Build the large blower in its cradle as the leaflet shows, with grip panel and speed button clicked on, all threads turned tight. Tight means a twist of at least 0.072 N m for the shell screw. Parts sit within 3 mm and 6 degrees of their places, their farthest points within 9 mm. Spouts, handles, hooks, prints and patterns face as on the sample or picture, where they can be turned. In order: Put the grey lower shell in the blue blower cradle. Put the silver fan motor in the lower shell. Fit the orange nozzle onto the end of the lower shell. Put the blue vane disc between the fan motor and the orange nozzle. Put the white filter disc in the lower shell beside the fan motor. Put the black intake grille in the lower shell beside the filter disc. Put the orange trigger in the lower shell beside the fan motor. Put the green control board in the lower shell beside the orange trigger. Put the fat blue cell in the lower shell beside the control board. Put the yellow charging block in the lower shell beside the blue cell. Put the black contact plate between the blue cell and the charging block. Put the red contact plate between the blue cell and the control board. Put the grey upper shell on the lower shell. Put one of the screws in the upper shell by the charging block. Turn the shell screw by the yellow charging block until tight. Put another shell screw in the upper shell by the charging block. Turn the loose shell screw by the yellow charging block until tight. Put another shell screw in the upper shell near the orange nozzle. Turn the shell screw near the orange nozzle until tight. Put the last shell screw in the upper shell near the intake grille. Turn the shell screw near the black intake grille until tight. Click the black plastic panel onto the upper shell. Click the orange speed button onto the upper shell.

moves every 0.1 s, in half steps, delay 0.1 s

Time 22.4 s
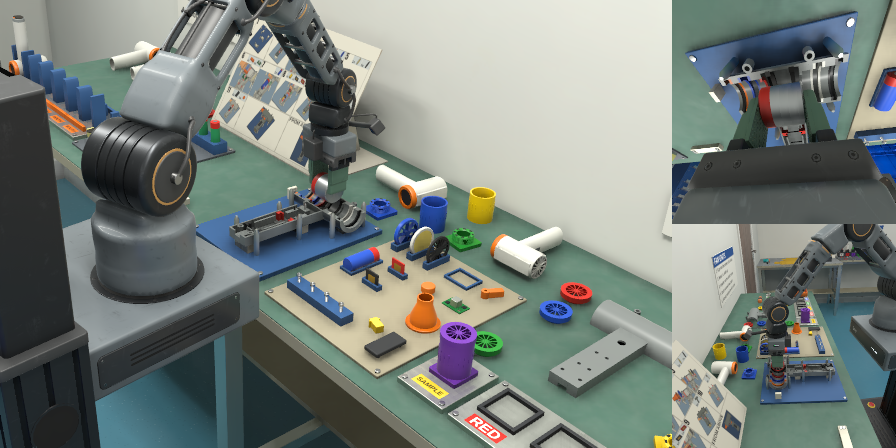C528 R501680615500600499563500423044e470571561

R500520500
R500520500
R500514500
R500514500
R500514500
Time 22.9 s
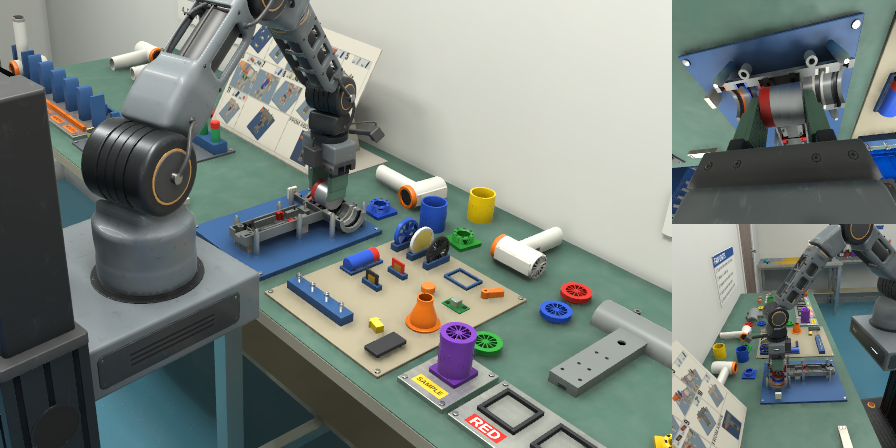C528 R501684615500600499563500423044e471574563

R500514500
R500512500
hold
hold
hold
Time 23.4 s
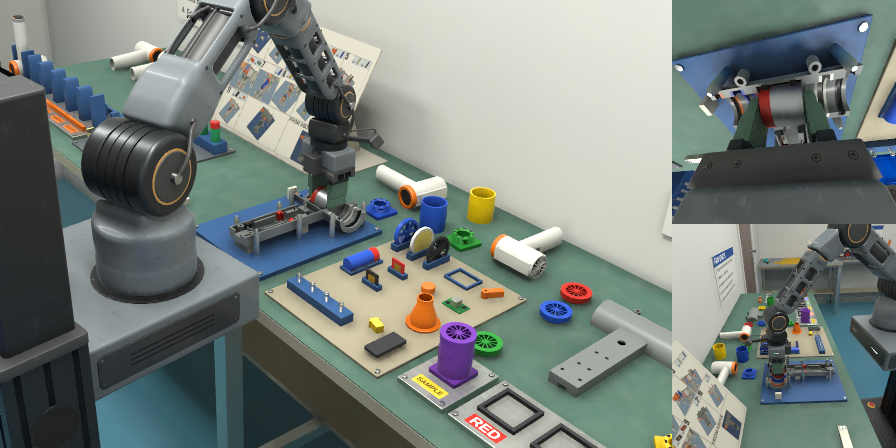C528 R501687615500600499563500423044e472576564

R500500500500500500510
R500500500500500500508
hold
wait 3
R500490498
R500472498
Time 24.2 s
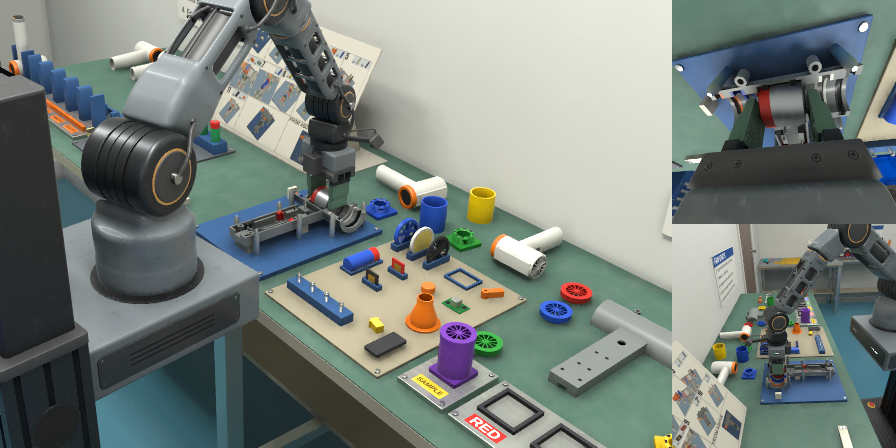C528 R501687615500600499563500423052e472576564

R500462500
R500462500
R500472500
R500486500
hold
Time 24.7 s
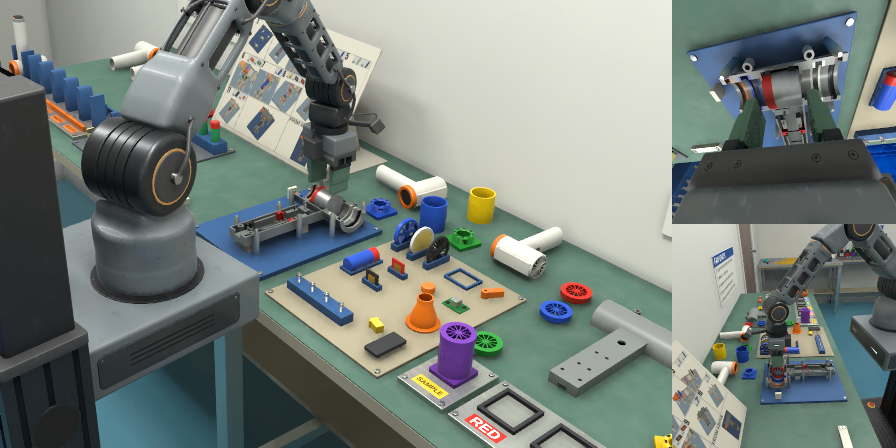C528 R501679615500600500563500423052e470571561

hold
R502480498500500500494
R505458492500498498500
R514444473504496494500
R526446450509496491500
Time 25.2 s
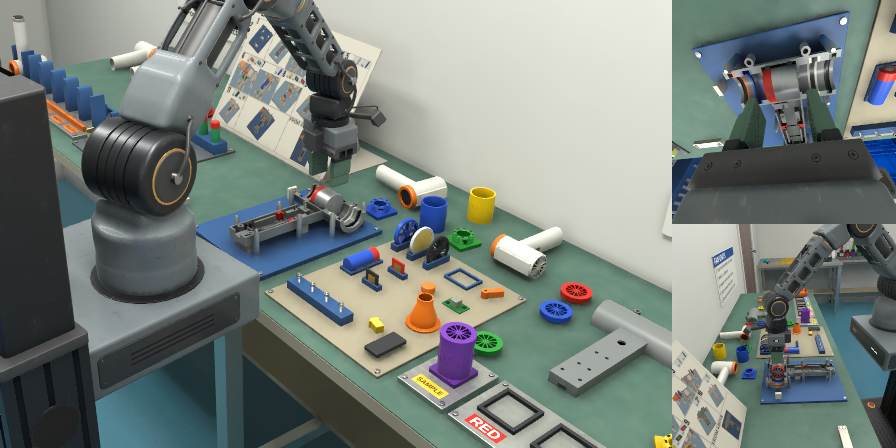C528 R502674614500600500564499423046e469568559

R537466429513494485500
R544486415515492481500
R547496409515492481500
R547498407517492481500
R547500411517492481500
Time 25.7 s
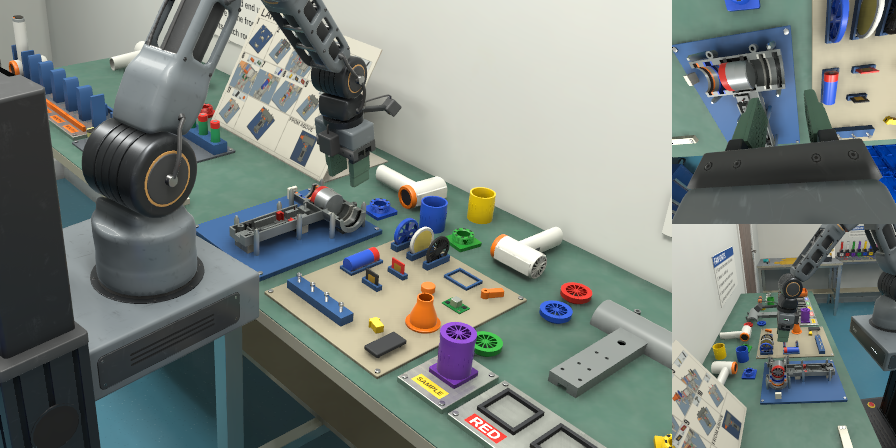C528 R512666595514598513568500427046e467556542

R544500417515492483500
R535500430513492487500
R528498448511494489500
R523498458509496491500
R521500459507496492500
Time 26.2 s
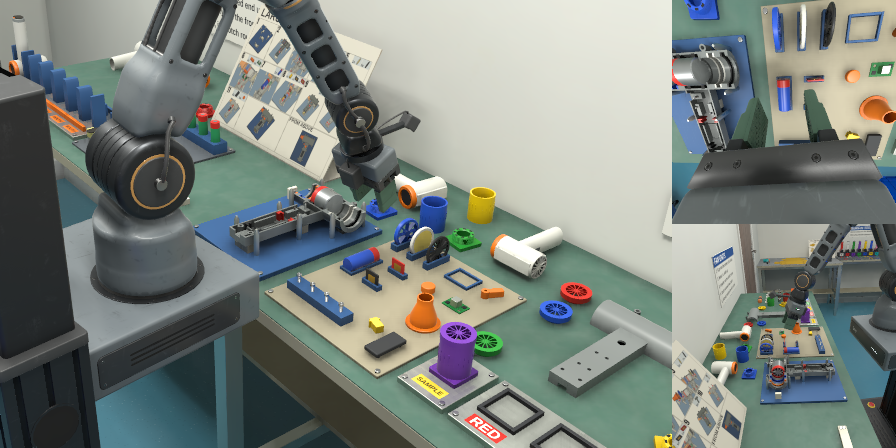C528 R523666575526592528573501432046e468552530

R521500457507494490500
R523500456509494491500
R524500454509494491500
R523498456511496491500
R530498446513494489500
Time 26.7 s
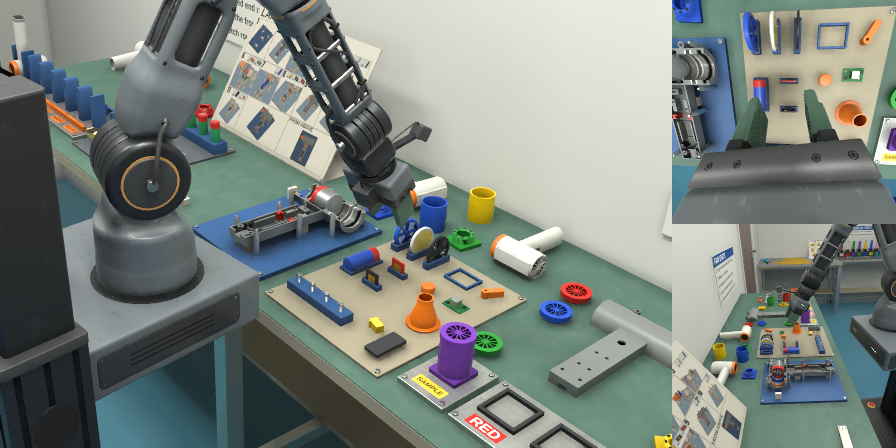C528 R529666563531588537576500435046e470552524

R538498427515492485500
R545500413517492483500
R545506411517492483500
R538524423515492487500
R526550446511494491500
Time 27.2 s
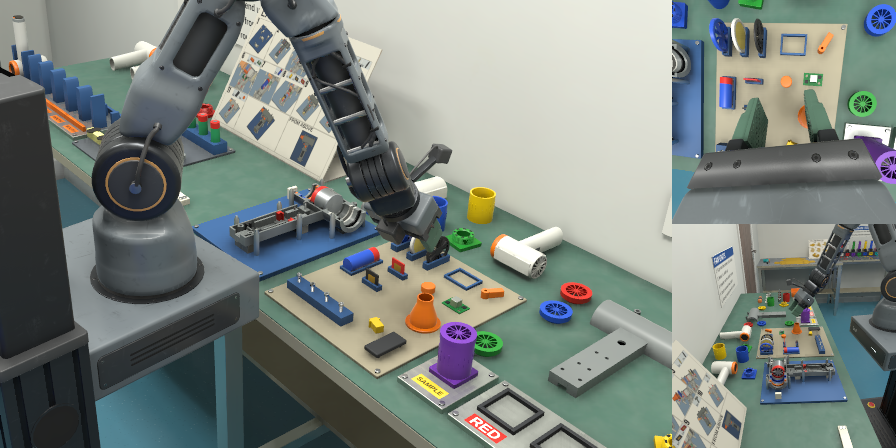C528 R539666543539576552580500440046e477554513

R516560471506498494500
R507552490
R500534498500500498500
R498516500
R500504500
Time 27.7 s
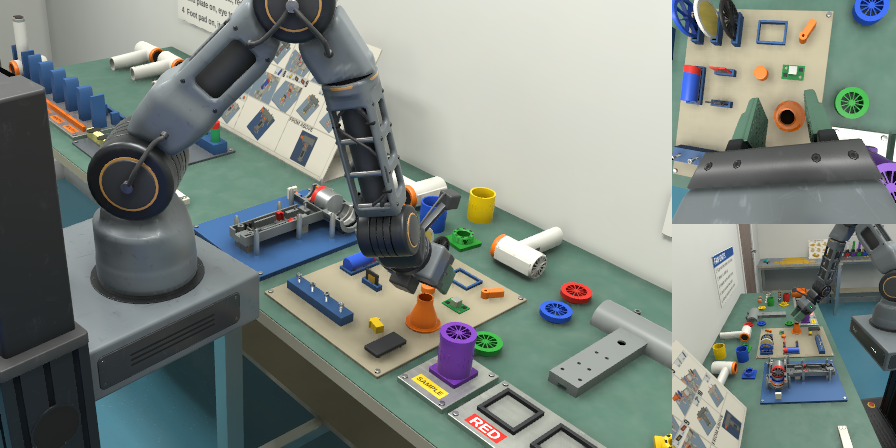C528 R543678535541571557582500442046e491564508

hold
hold
R500514502502500502500
R500528502502498504500
R500530502
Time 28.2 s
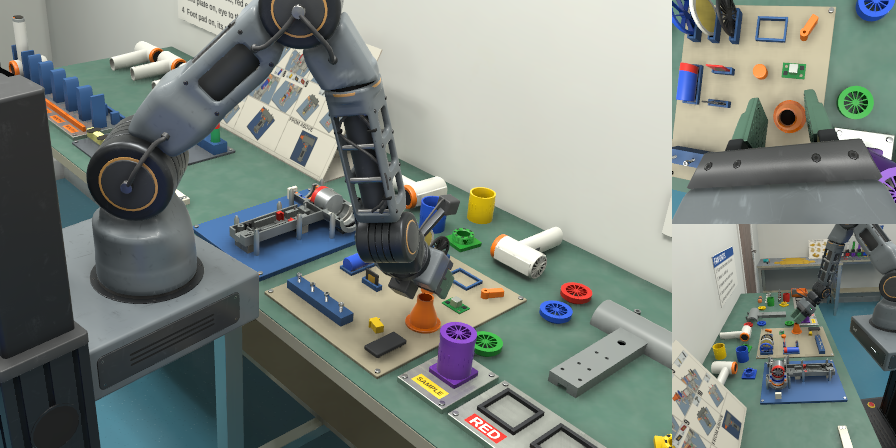C528 R543681535540571558582501442046e493565508

R498526500
R498514500
R500504500
hold
R500500500
R500500500500500500493
hold
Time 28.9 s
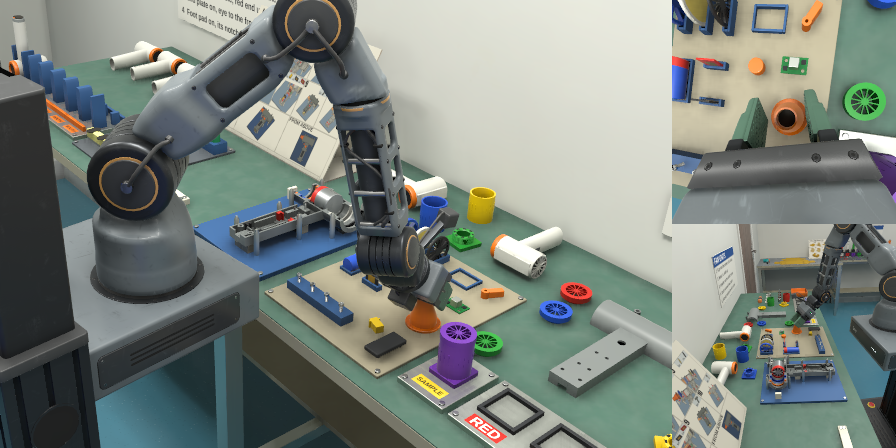C528 R543685536539571558582501443046e497569507

hold
R500500500500500500493
hold
R500500500500500500493
hold
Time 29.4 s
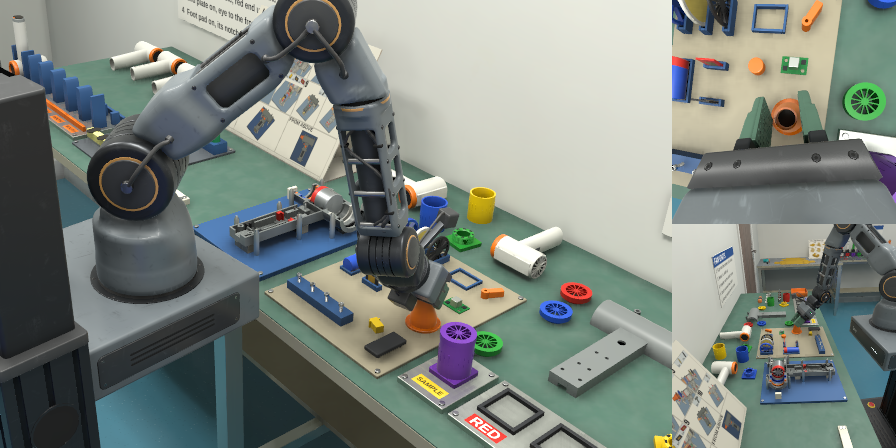C528 R543685536539571558582501443033e497569507

R500500500500500500493
hold
hold
R500496500
R500480500500500500493
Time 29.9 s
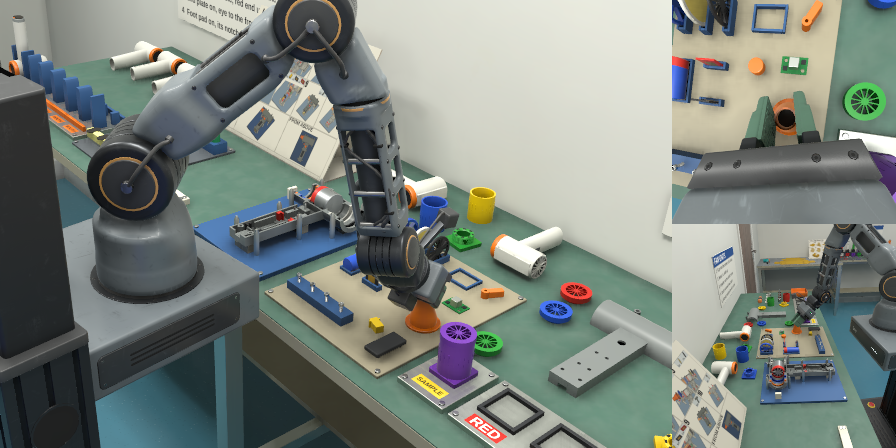C528 R543685536539571558582501443024e497569507

R500460500
R500438500
R500422502
R495410508498498502500
R489408517494494506500
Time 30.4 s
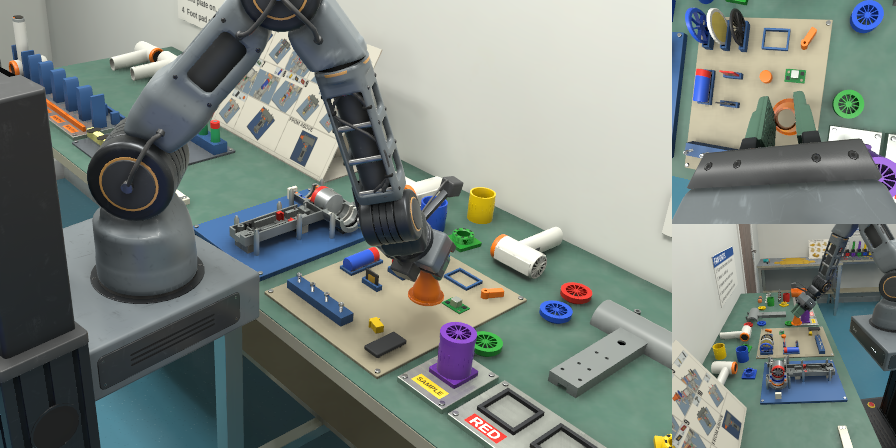C528 R543670536539572558582501443024e487560508

R473430542485484511500
R459458567477476514500
R450482582469472516500
R445498586467470516500
R446504584465468515500
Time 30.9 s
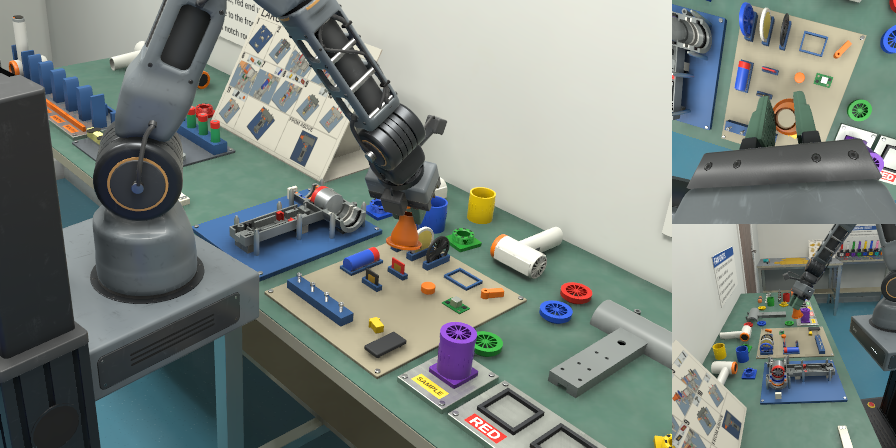C528 R533657551521586547591500459024e469550515

R446504582465468513500
R446504582463470509500
R448504584463470507500
R448502584464470505500
R450500582462470503500
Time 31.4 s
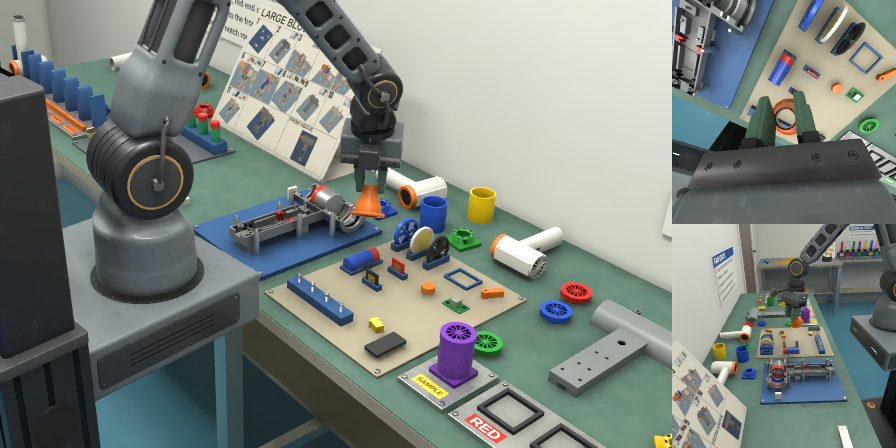C528 R518658574502598518599500488024e466551527

R450500580462468501500
R452502581462468499500
R452500583464470497500
R452498585464470495500
R452498583464470493500
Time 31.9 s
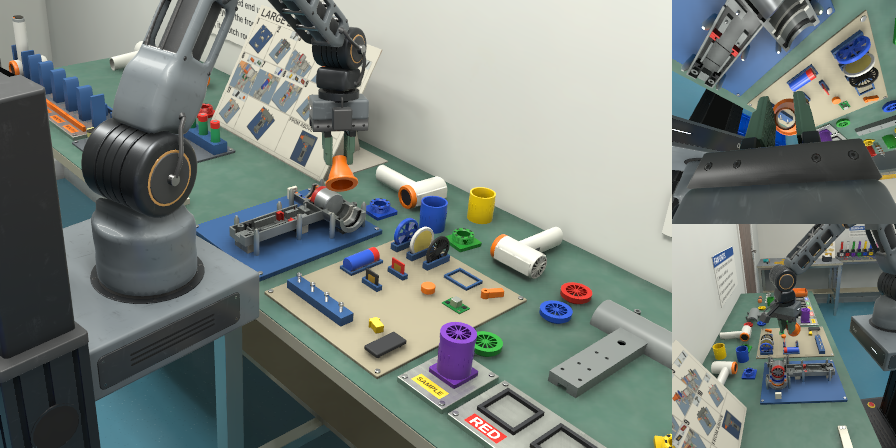C528 R504658597503598483598500518024e465557546

R454500585465470489500
R456500585465468487500
R456498585465468485500
R456496585467470484500
R458500585469470484500
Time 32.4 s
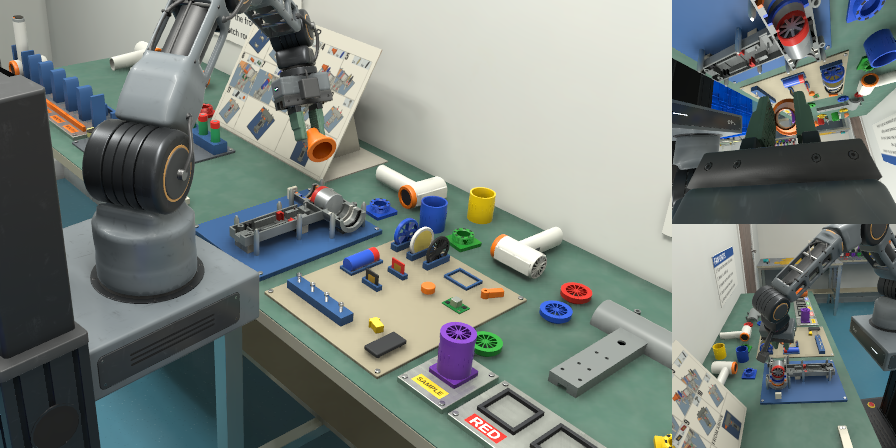C528 R491657620524586455589500547024e459573568

R462516577471472484500
R467536566477478484500
R481558541487486489500
R493574518494492496500
R500578506
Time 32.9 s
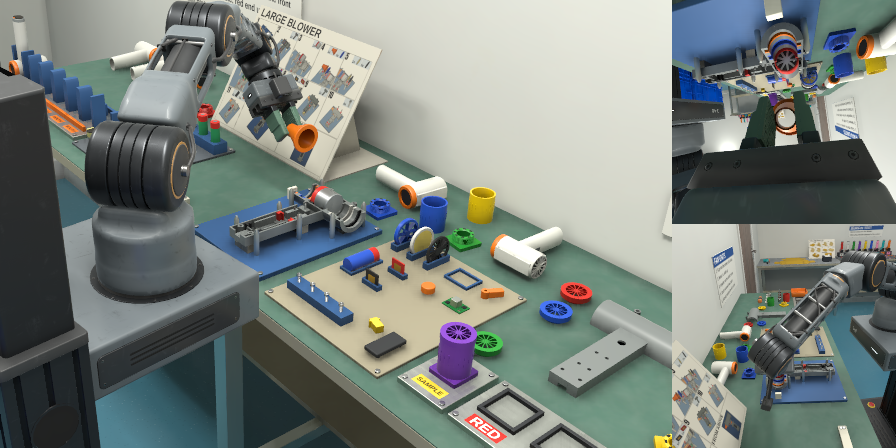C528 R483666636545571445577500563024e450599584

R502572502
R502560500500500500500
R502542500
R500522500
hold
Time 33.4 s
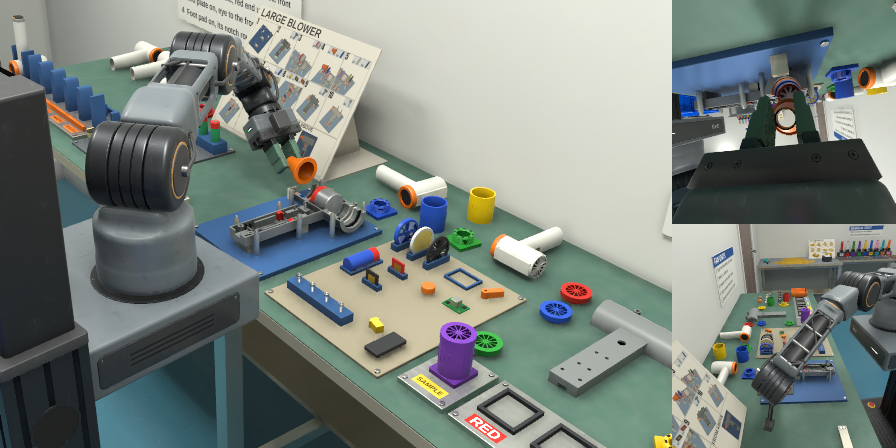C528 R483682637545570445577500564024e450612587

hold
hold
R502512500502498500500
R502522498
R502524498502498502500
R500520500
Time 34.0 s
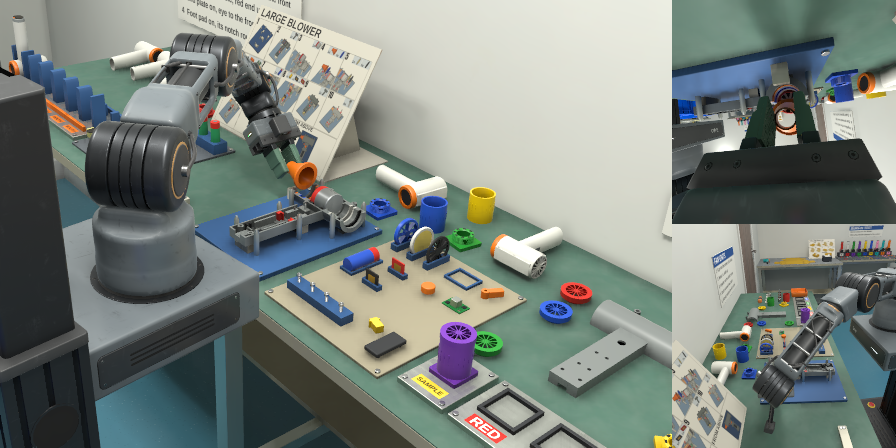C528 R483685637546571446576500564024e450613587

R500518500
R500518500
R500518500
R500516500
R500510500
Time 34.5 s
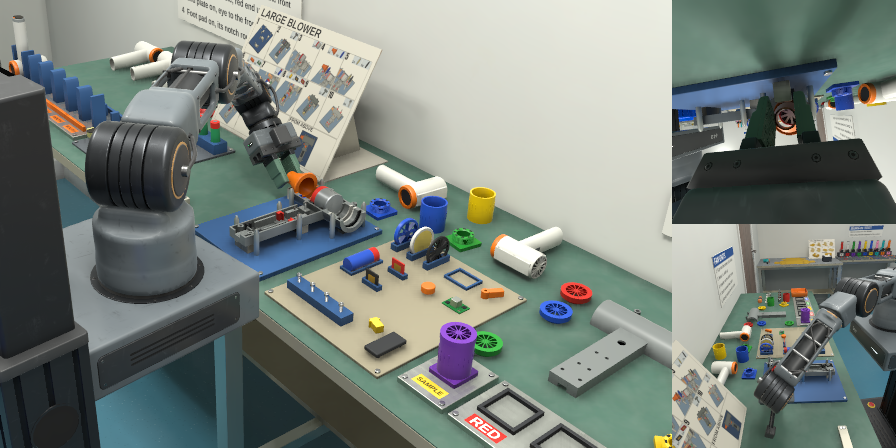C528 R483690637545571447576500565024e451616588

hold
hold
R500500500500500500514
hold
hold
hold
